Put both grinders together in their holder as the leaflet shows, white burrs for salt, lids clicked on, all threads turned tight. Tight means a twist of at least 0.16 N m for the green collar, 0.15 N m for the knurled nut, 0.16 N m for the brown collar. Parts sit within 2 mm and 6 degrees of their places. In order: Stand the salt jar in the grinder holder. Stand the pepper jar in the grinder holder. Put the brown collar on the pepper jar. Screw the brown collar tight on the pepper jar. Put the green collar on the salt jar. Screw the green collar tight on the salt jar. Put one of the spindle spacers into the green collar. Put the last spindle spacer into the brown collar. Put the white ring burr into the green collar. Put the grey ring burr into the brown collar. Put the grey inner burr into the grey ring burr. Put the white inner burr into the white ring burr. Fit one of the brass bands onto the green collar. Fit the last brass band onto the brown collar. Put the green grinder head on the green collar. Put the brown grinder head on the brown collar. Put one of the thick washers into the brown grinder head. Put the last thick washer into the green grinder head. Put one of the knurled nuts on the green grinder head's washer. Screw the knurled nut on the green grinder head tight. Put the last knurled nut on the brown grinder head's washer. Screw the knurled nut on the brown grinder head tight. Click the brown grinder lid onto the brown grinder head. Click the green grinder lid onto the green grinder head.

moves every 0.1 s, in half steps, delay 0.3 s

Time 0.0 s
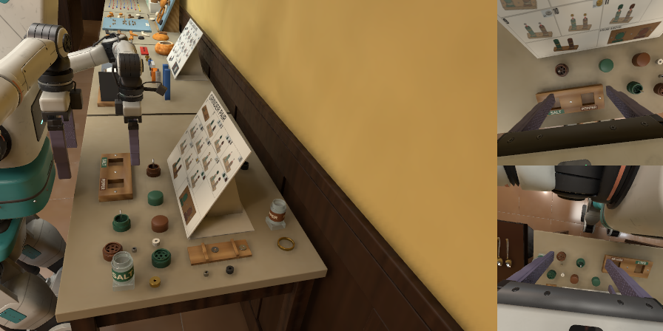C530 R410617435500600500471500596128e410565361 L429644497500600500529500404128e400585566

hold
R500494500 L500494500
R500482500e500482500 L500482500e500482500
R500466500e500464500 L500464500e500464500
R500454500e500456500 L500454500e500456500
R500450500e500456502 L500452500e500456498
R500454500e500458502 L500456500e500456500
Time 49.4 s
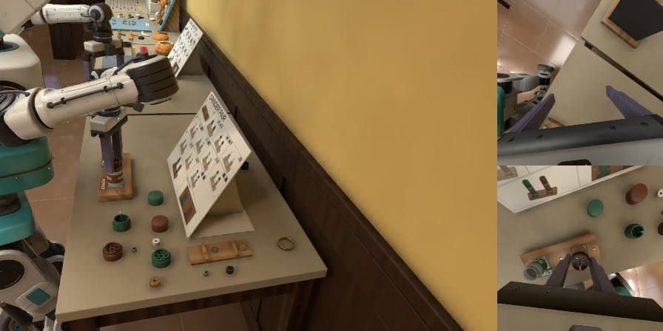C530 R416653488500600500480500402047e460562432 L380630591500600500552500585128e306575599

hold
hold
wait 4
R500500500500504500511
hold
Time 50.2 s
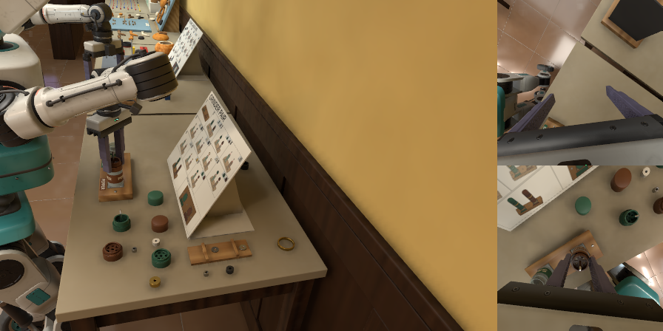C530 R416653488500600500461500408046e459560432 L380630591500600500552500585128e306575599

hold
hold
R500494500
R500484500
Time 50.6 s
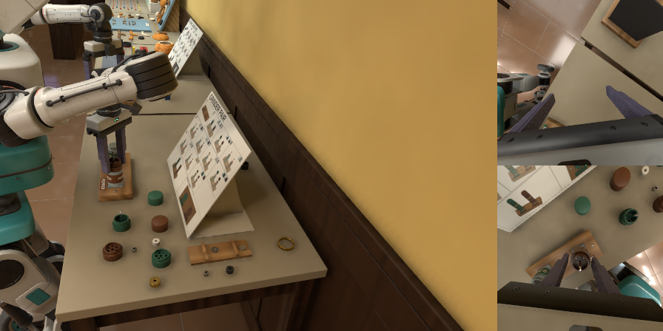C530 R416653488500600500460500409057e459560432 L380630591500600500552500585128e306575599

R500466500
R500448500
R500436500
R500434502
R500444500
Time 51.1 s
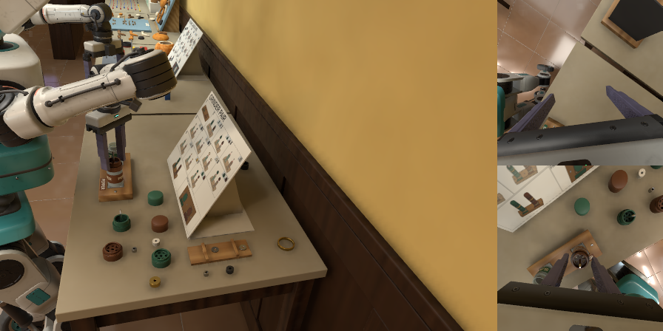C530 R416649488500600500459500409057e458559431 L380630591500600500552500585128e306575599

R500460500
R500478500
R500492500
hold
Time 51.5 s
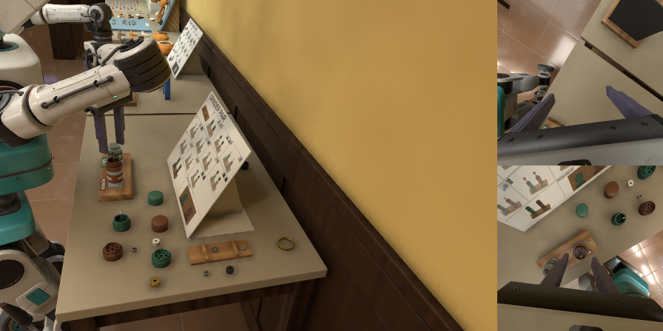C530 R416635488500600500460500409057e456554426 L380630591500600500552500585128e306575599

hold
B496500500
B483500500
B468500500
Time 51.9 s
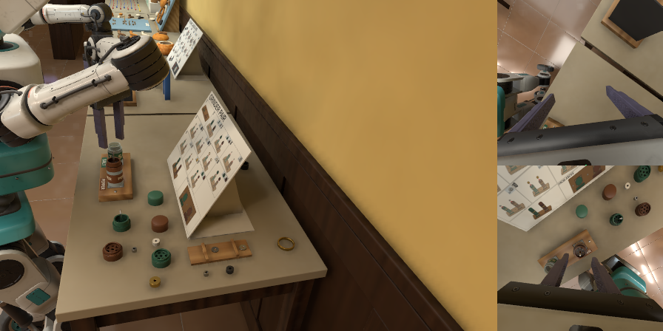C530 R416632488500600500459500409057e456553426 L380630591500600500552500585128e306575599

R495498495502498500500 B458500499
R495498497 B458500499
B469500500
B486500500
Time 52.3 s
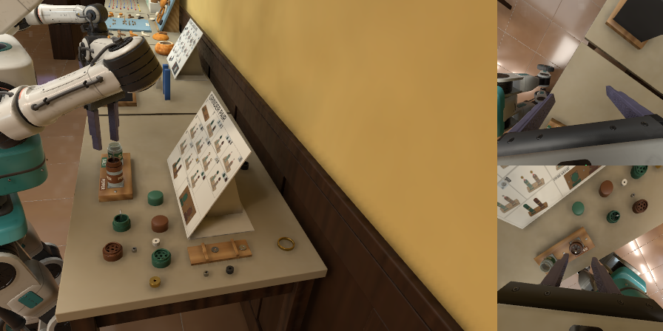C530 R411632484500600499459499409057e450553422 L375631587500600499552501585128e301575595

hold
R505502503
hold
hold
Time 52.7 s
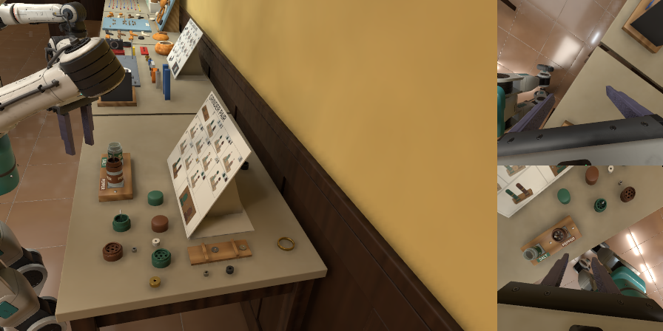C530 R399632475500600500460501408057e439553413 L363630578500600500552500585128e289575587

hold
hold
R507500494500494500506
R515500486500486500500
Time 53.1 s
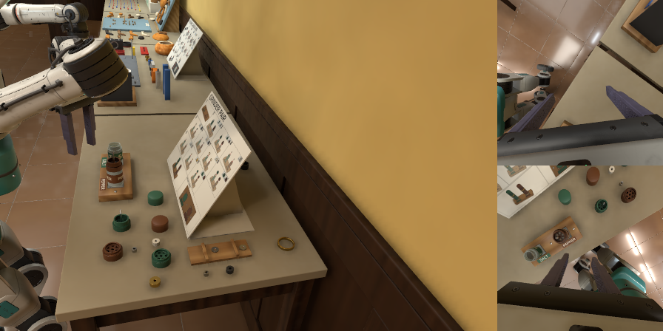C530 R400632476500600500460500408057e439553413 L364630579500600500552500585128e290575587

R532512469500470500500
R551528454500452500500
R566544440500440500500
R574554432500434500500
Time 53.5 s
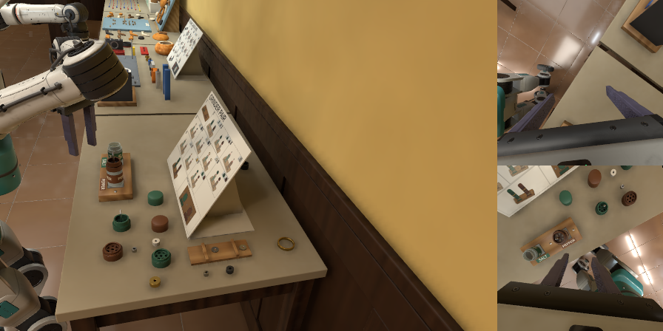C530 R402632474500600500465500406057e440554411 L364630579500600500552500585128e290575587

R576556432500430498500
R574556432500430498500e475556409
R568554440500438498500
R560550450500448498500
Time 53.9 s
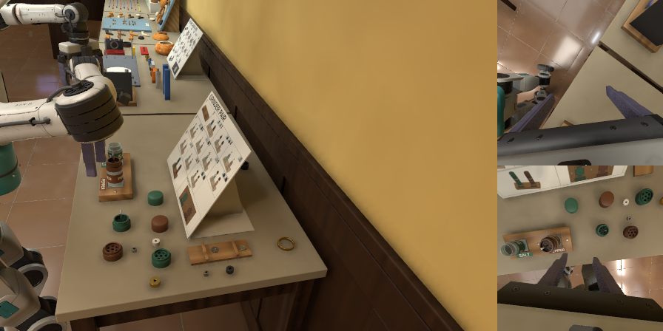C530 R415641462499600501507501400063e442568391 L364630579500600499552500585128e290575587

R539540466500464498500
R520528483500480498500
R509514494
hold
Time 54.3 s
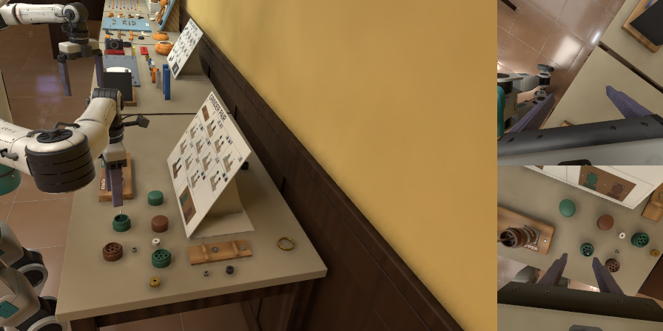C530 R430653449499600500552501415063e436580374 L364630579500600500552500585128e290575587

R500500502500500498500
hold
R500498500
hold
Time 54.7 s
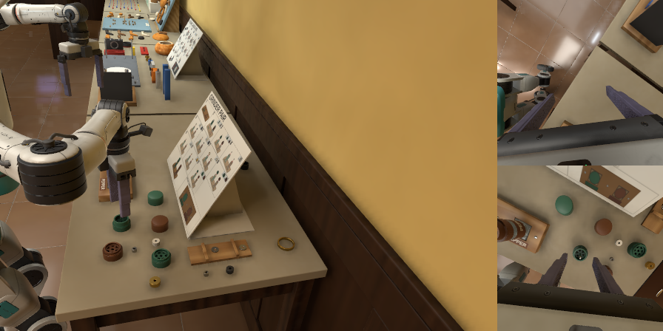C530 R433657446499600500560500420063e435582371 L364630579500600500552500585128e290575587

hold
hold
R500512500
R500524498
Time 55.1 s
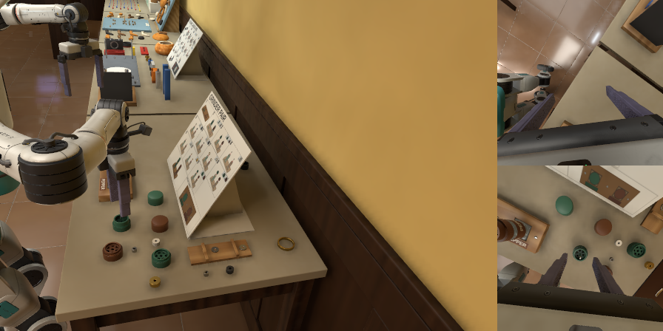C530 R433657446500600500560500420063e435582372 L364630579500600500552500585128e290575587

R500538498
R500548498
R500548500
R500544500
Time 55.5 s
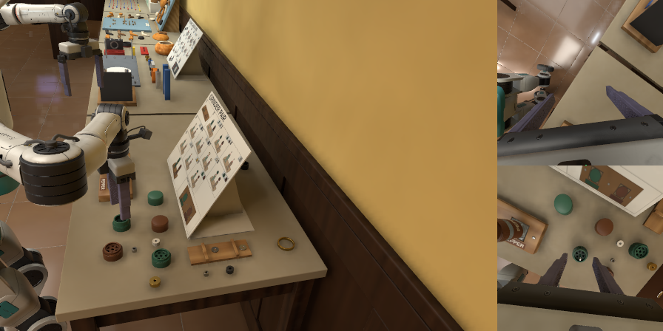C530 R433660446500600500560500420063e435582372 L364630579500600500552500585128e290575587

R500534500
R500520500500500500475
R500508500
hold
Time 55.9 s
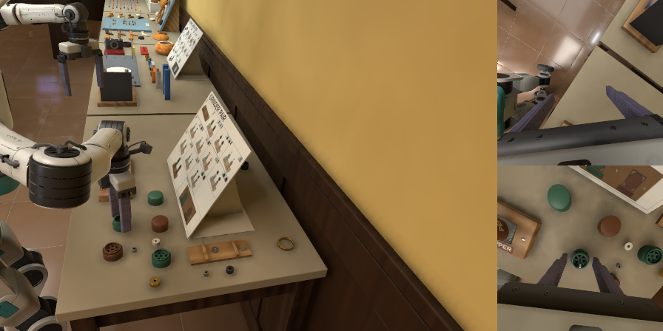C530 R432671446500600500560500420063e436585373 L364630579500600500552500585128e290575587

hold
hold
hold
R500498500
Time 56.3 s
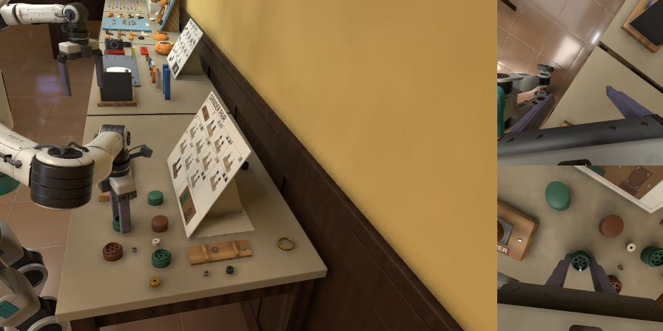C530 R433672446500600500560500420046e437586374 L364630579500600500552500585128e290575587

R500490506500498500500
R499476515500492500500e506482509
R501458537500480500500
R503442561500466500500
R504434583500456500500
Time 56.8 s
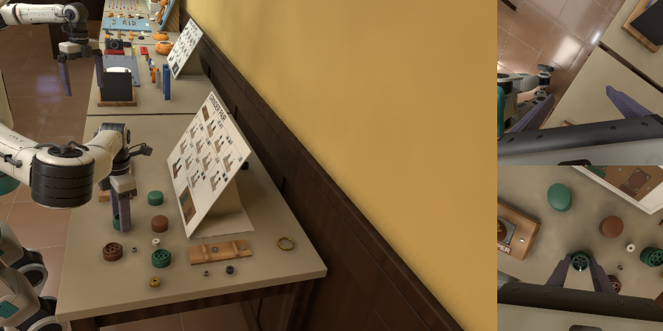C530 R433671447500600500561500421046e437586374 L364630579500600500552500585128e290575587

R504430598500448500500
R503428602500444500500
R501430603500444500500
R492440601502444501500e506464598
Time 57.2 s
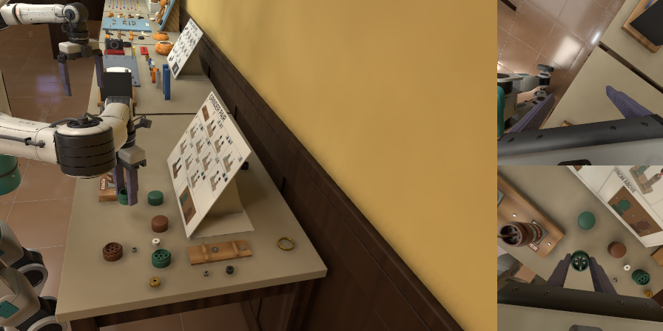C530 R433658462500600500581500441046e442578386 L364630579500600500552500585128e290575587

R479454600502442501500
R460474596502440500500
R441496593502438500500
R430510594502436500500
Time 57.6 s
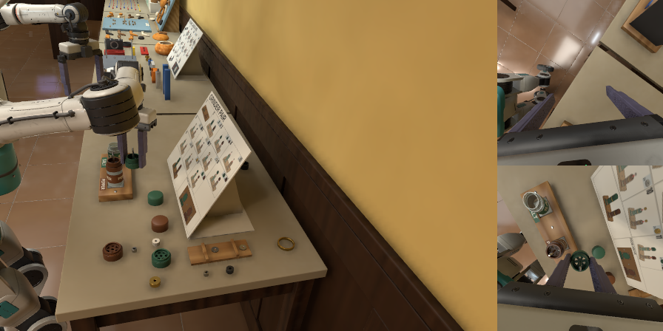C530 R432643485500600500598500481046e446570409 L364630579500600500552500585128e290575587

R428514590502436500500
R433516578502444500500e473506589
R446518563502456500500
R465518542502470501500
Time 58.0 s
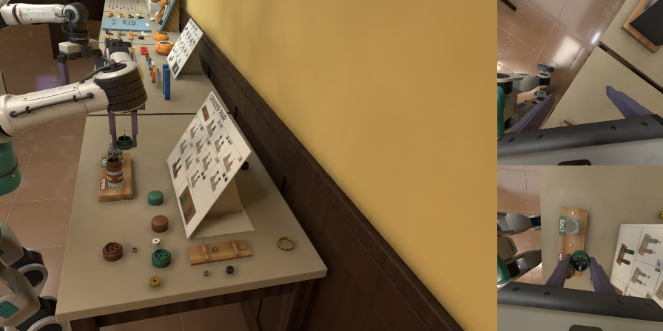C530 R419643506500600499595500530046e444568433 L364630579500600500552500585128e290575587

R480514526502482501500
R491508513502490500500
R495504505500496500500
hold
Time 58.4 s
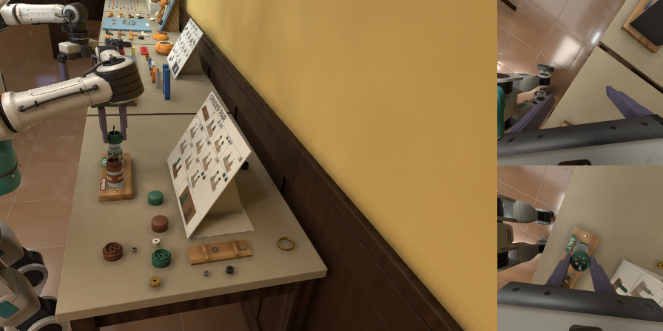C530 R408646518500600500582500557046e438571449 L364630579500600500552500585128e290575587

hold
hold
hold
hold
R500502500
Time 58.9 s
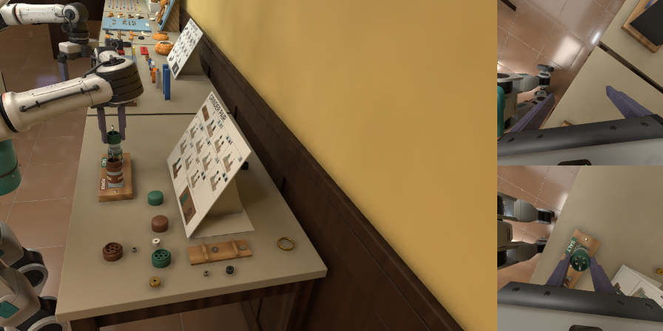C530 R407647519500600500580500560046e437572451 L364630579500600500552500585128e290575587

R502506500
R502508500
R500510500
R500510500
R500510500
R500512500
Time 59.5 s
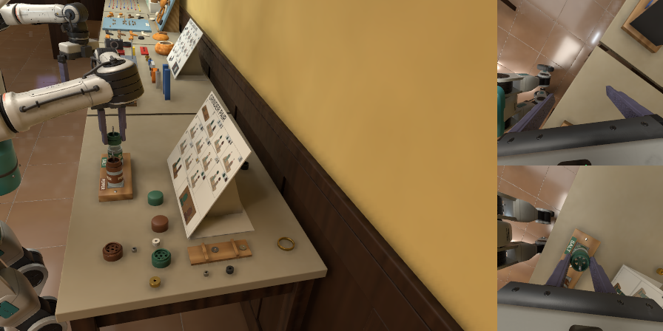C530 R407648519500600500580500560046e437572451 L364630579500600500552500585128e290575587

R500512500
hold
hold
R500502500500534500500
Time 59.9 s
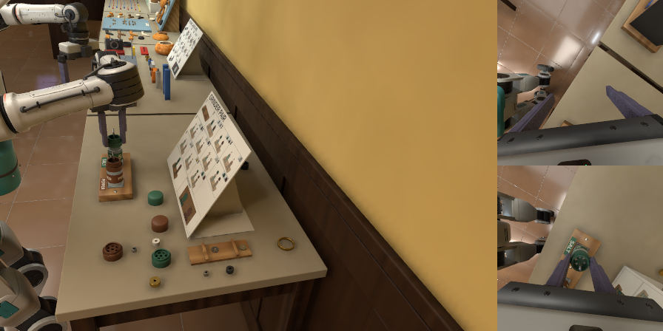C530 R407651519500600500580500560046e438573451 L364630579500600500552500585128e290575587

R500504500500570500500
R500504500500590500500
R500504500500598500500
R500504500500602500500e496482499
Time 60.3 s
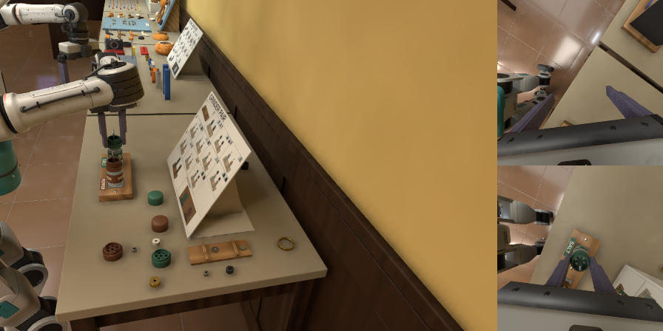C530 R407651519500600500586500551046e438573451 L364630579500600500552500585128e290575587

R500504500500602500500
R500504500500602500500
R500504500500602500500
R500502500500602500500
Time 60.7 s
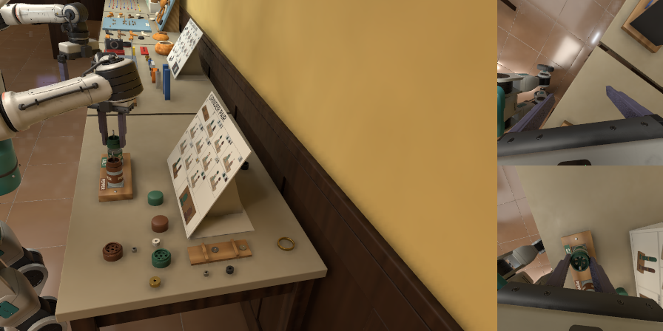C530 R407651519500600500598500481046e437570452 L364630579500600500552500585128e290575587

R500502500500604500500
R500502500500604500500e490478502
R500502500500602500500
R502502500500600500500
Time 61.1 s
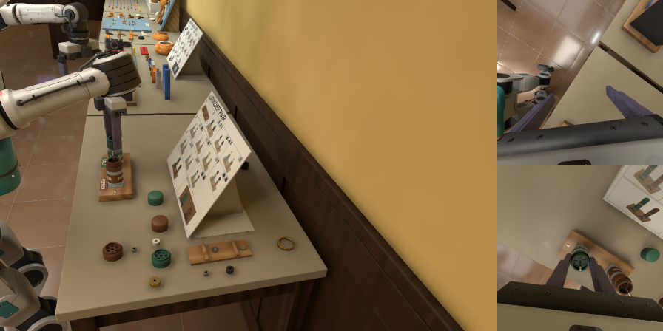C530 R407651519500600500556500417046e436567452 L364630579500600500552500585128e290575587

R502502500500600500500
R500502500500596500500
R500502500500584498510
R500502500500550498500
